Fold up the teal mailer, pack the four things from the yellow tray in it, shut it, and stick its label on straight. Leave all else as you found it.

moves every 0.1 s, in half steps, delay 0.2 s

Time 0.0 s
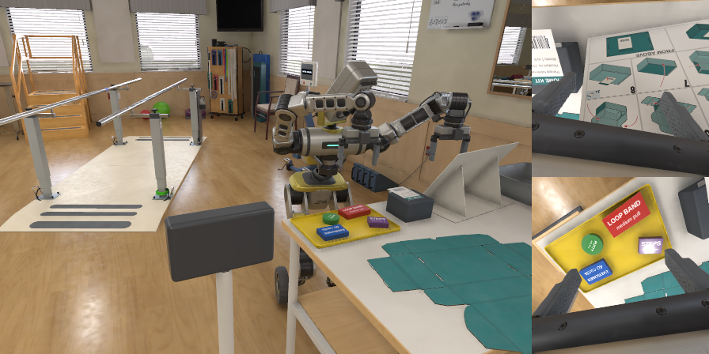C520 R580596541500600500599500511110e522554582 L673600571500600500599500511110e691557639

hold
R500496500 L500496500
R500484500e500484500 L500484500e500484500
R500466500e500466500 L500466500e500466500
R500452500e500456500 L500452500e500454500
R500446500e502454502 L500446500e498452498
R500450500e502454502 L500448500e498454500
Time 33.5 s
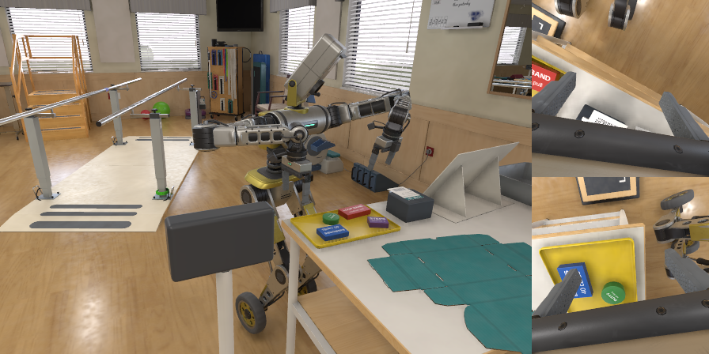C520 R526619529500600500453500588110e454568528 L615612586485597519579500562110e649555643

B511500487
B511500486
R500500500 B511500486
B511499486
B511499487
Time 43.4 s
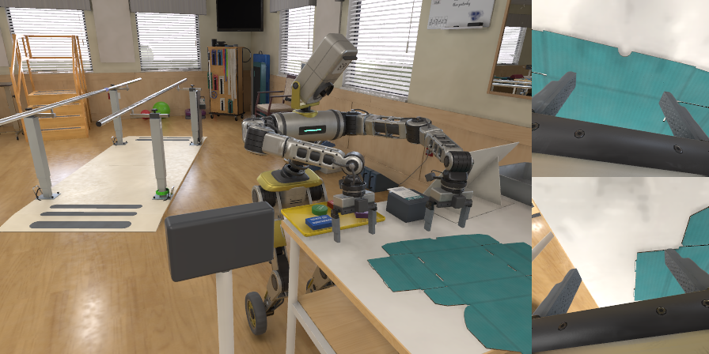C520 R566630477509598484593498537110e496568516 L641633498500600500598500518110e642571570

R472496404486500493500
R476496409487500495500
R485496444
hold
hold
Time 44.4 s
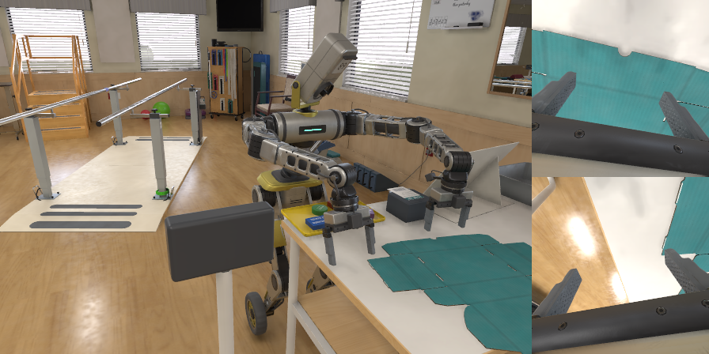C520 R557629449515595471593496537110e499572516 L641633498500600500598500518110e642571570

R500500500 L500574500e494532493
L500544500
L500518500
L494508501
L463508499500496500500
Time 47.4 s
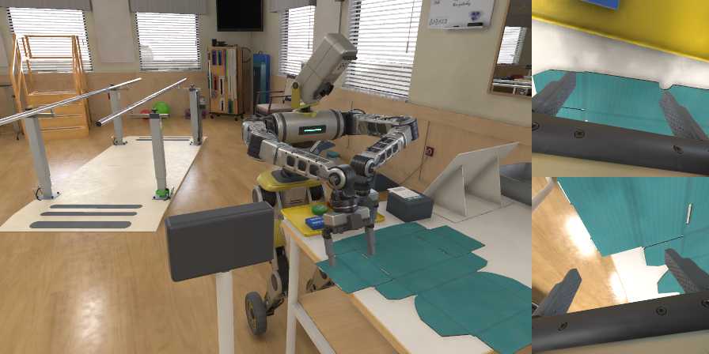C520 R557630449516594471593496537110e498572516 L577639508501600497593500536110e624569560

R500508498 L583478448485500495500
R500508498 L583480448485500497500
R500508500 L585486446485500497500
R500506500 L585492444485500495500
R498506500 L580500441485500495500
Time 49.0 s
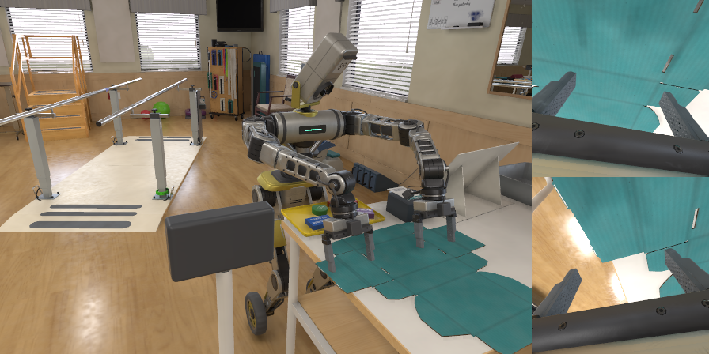C520 R557634449516594471593496537110e499574516 L625634475508595469593504536110e632572563

R562510583518496509500 L512512577520496508500
R557512582518496509500 L510512578522496510500
R557512580518494509500 L508514578522496510500e537492529
R557512580520494506500e549500510 L509514576520496510500
R557512580520496506500 L509518574520496508500
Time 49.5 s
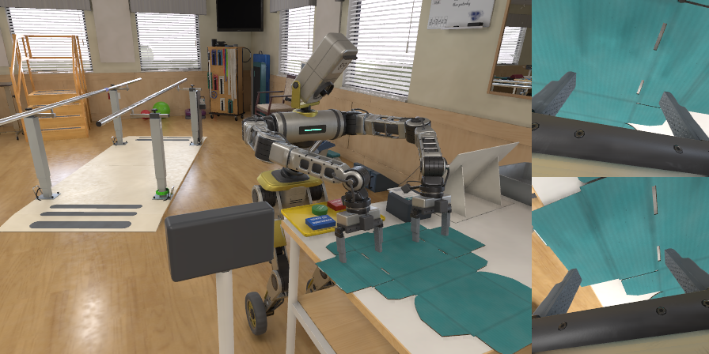C520 R568636464511598483592496539110e505574517 L627636490504598481592504539110e641571570

R555514579518496507500 L510522567520498508500
R548526566514496507500 L506530548515498505500
R534538546511498506500 L503534524
R517540525 L499534506
R506532507 L500526500
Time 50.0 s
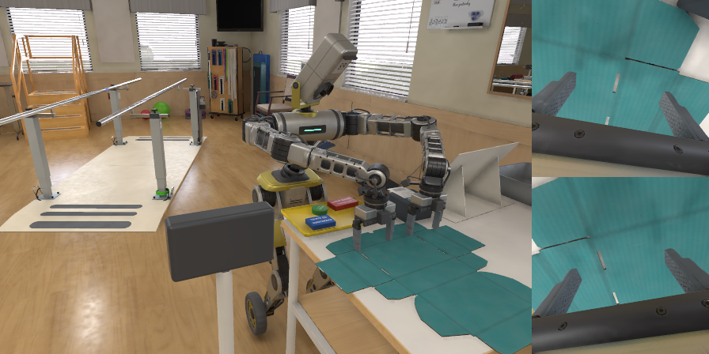C520 R583640484505600499590496542110e518576521 L629641507497600498590504543110e649572577

R500518498 L500512500
R495506497 L497508496
R476506495500502500500 L481508487500504502500
R455506489500506500500 L461506479498508502500
R442506485502508500500e442492477 L446506474498510502500
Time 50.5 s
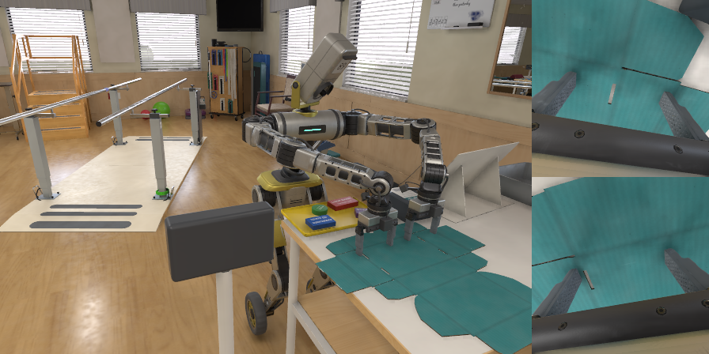C520 R585646488503600501591496542110e521580522 L629646508497600499590503543110e649574577

R442506487502508498500e439488480 L444506477498508502500e470500471
R446506495502506498500 L448506486499506504500
R450506504 L451506498
R456508513 L455506511
R459508519 L456506517
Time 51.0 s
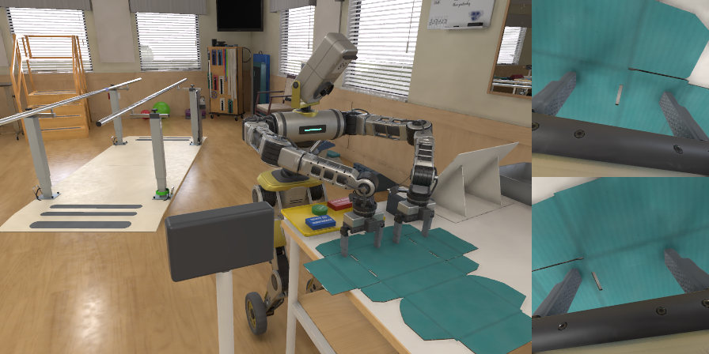C520 R573646485504600501593496537109e508577517 L618646504498600499593502537110e642574570

R462508522 L459506519
R465508519 L465506517
R478508513 L476506513
hold
hold
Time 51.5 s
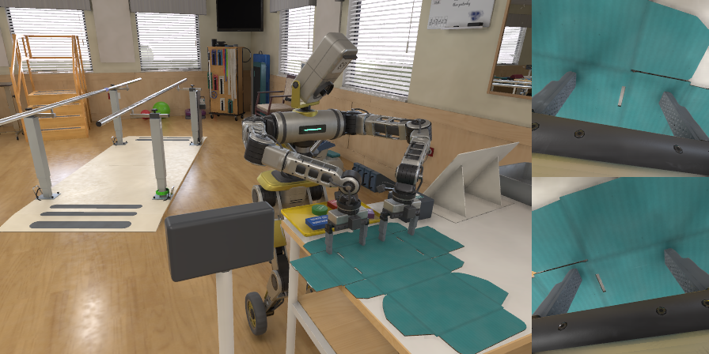C520 R562646489504600500593497537110e495575516 L608646507498600499593503537110e642573570

R498506502
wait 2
R489506506502506500500 L491506498500504502500
R481506508502510500500 L483506495500508502500
R477506509502510498500 L480506494498508502500
R479506508502508498500 L482506493499508504500
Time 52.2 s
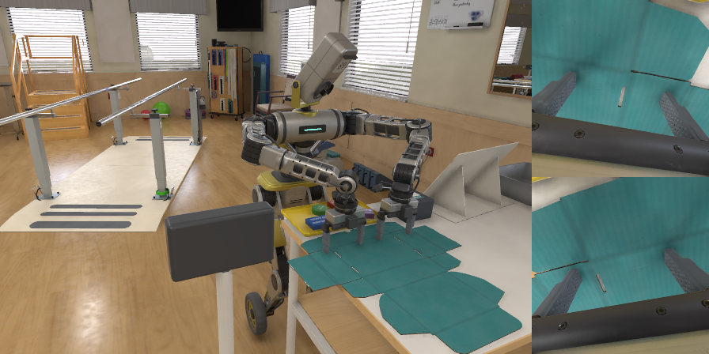C520 R561646490503600501593497536110e493575515 L606646508498600499593503536110e642573570

hold
R494504501 L495504497
R498484498 L497486496
R498464492e496476501 L501468494498500502500e503482505
R503456463493500495500 L517458474492498500500e500476502
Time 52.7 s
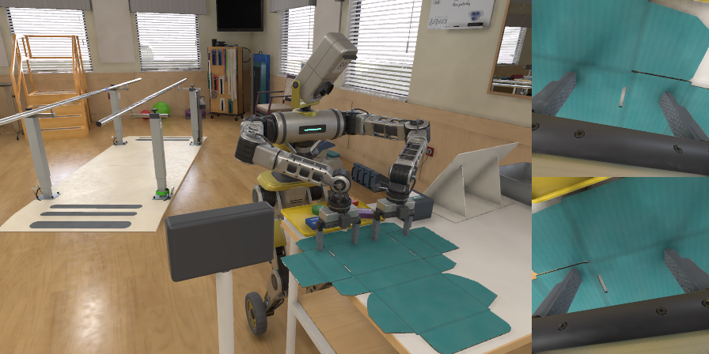C520 R557646492504600500595496531110e489575515 L603646507497600499595503531110e640573568

R502466430485498495500 L533464452485496497500e495482497
R501478406480496494500 L546474434480496494500
R501482396478496492500 L552482424478496492500
R503484393478496490500 L555484419478494492500
R503486393478498492500 L555486418478494492500
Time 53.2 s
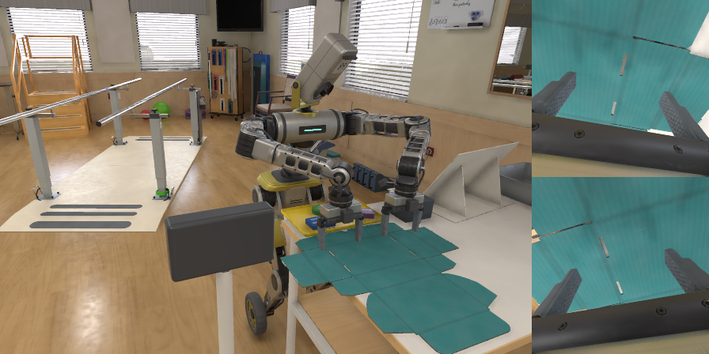C520 R557638479507599492594496533110e490571516 L609638498499600490595504532110e639569568

R503488393478498492500 L555486419476494491500
R503488402478496492500 L550488427478496492500e472508481
R499494437485498495500 L531492453487496495500
L511496482493498497500
R502500498 L502500498
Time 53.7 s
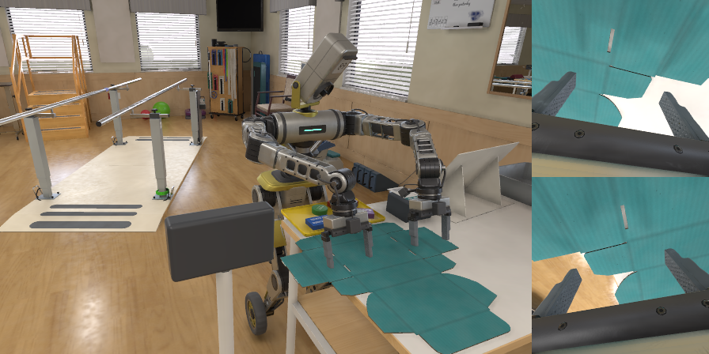C520 R557634451515595474593495536110e498575516 L624634477507595471593504536110e633572564

hold
R500506500 L500506500
R498532498501500496500 L501534496500502500500
R495560497503502493500e496528501 L501562494
R497564496e504528501 L499566494
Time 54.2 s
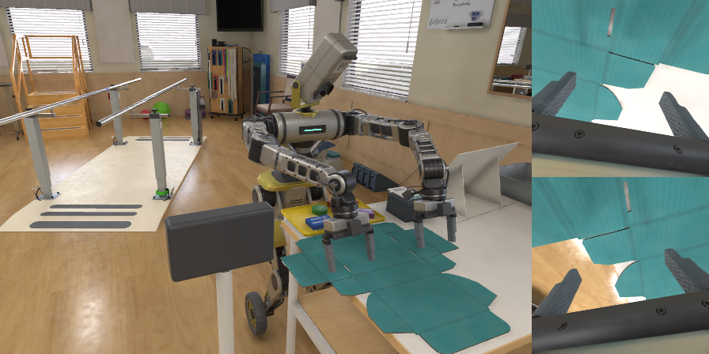C520 R557634448516594471593496536110e499575516 L625634475508594468593504537110e632572563

R502546500 L499546496500502500500
R507522503500500498500 L498524498
R509508502 L491508498
R511500502 L487506496
R511500504 L483504495
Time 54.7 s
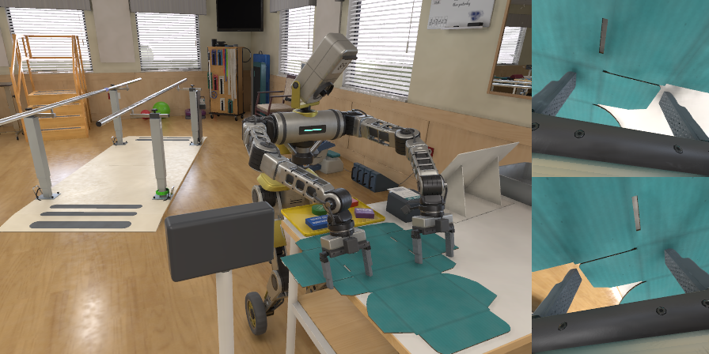C520 R557646448519594472593492535110e500581516 L625646474508594468593504535110e629580561

R511500504 L480504494
R509498504 L482502493
R513488505501500496500 L483494495497500507500
R513478505502500491500 L483482495494500511500
R516470507502498487500 L483470495491502516500
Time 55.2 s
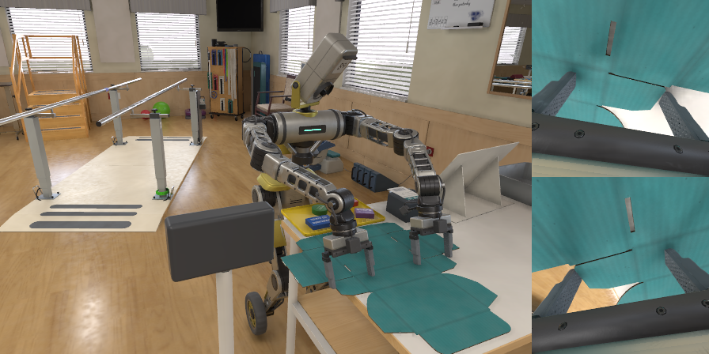C520 R559646448518594471593493535110e501581516 L624646473509595469593503536110e627580560

R516466509503498485500 L481466496489502518500
R518462509506498480500 L480460494488500523500
R520458508507498474500 L476456493487500525500
R527452511508498468500 L470450492486502529500
R533450514509500464482 L465448489484502534483
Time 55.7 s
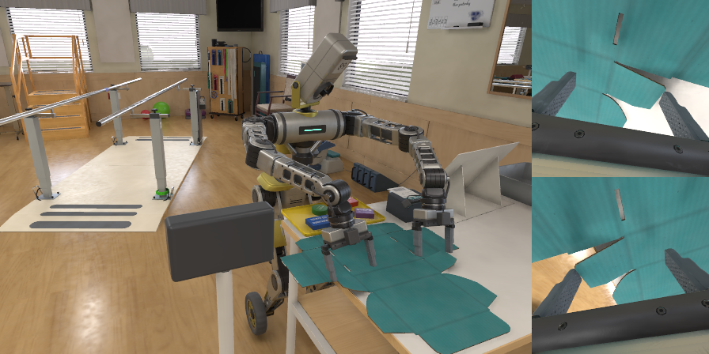C520 R559638449526593473593484534110e496579516 L623639473499593463592515536110e634578564

R538458515511500463500e475500499 L461456488483500536500e526496517
R535470513511502463463 L463466487483498536471
R540486514509502465500 L458484486484498534500
R542508516507502472482 L456506482487498527481
R546534517505500483500 L454534483491500516500
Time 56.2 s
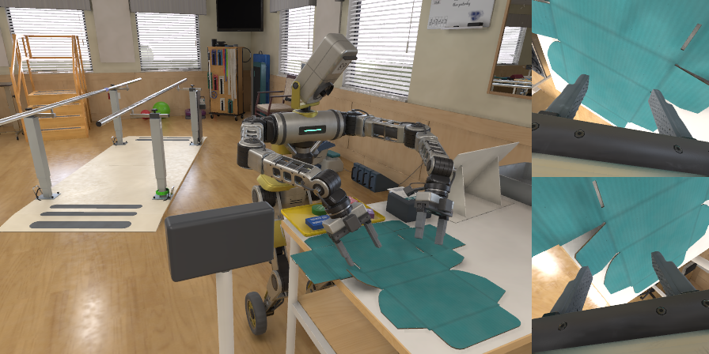C520 R567627452553583480583455532066e489579515 L615628470475583450584545532067e640577569

R546550517503500493497 L456550482495500507497
R535556513 L465554487
R522548508 L476548491
R511532504 L487534496
R507510503 L493512497502500498500
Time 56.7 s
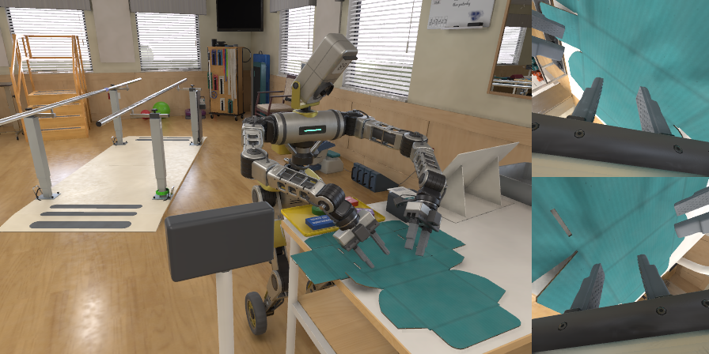C520 R578636456563575483577442529045e493587516 L604636466464575445576558529045e637585567

R502462502500498508500 L498462498509502492500
R499420506502494520510e520438496 L497420505516506487510e483438485
R478420525504492528500e503424493 L498418533521508483500e498428492
R454450544507492533514 L505450564527508480523e516438509
R432490559509494533500 L510488588529506480500e536456527
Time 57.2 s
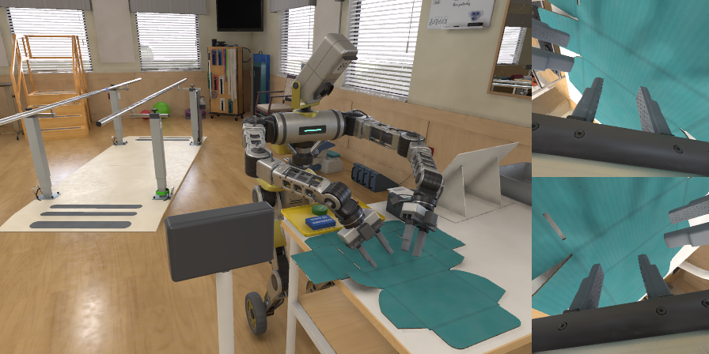C520 R580632457559579484580447530055e496583516 L602632465467580450580552530046e633582564

R424514568509496533514 L512514602527504480514e546468536
R419528574508496531500 L514528609527504482500e544476534
R419528575508494531513 L514530609527506484513e537480531
R417530574510494531500 L514530609527506484500
R419530574510494531514 L512530610527506482514
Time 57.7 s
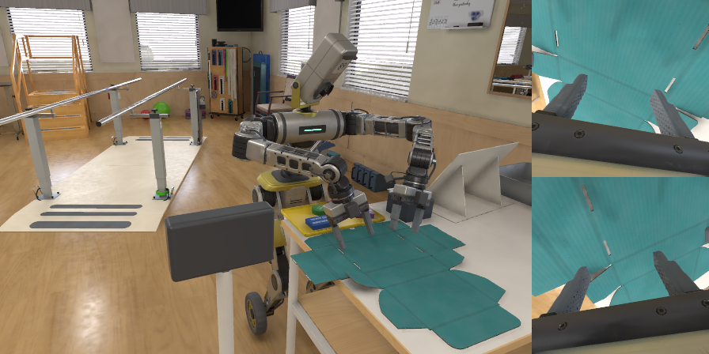C520 R563628472534594492590471532083e484571516 L604629488481594472589529536083e642570570

R419530574510494531500 L512528610527506482500
R424528568508494529500 L512526602525504485500
R452516544506498519500 L509518565518502490500
L501508524507502496500
R498502502
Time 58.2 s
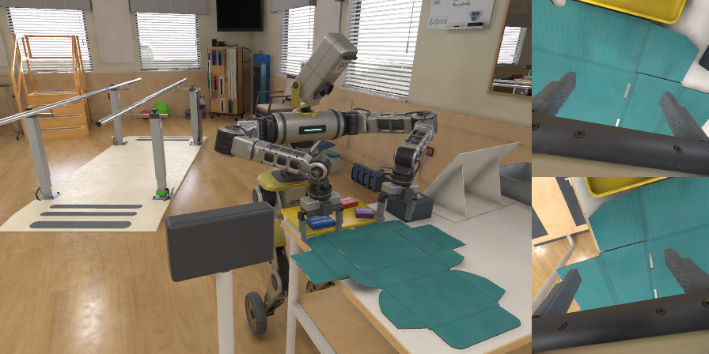C520 R542636491507600500593493535110e472569518 L608636516495600495593507536110e650567578

hold
R501498496500498498500 L501500494e495492497
R498486470498500490500 L506504460493498497500
R496476442496502480500 L513508422486498493500
R498474427493504477500 L513512403484498489500
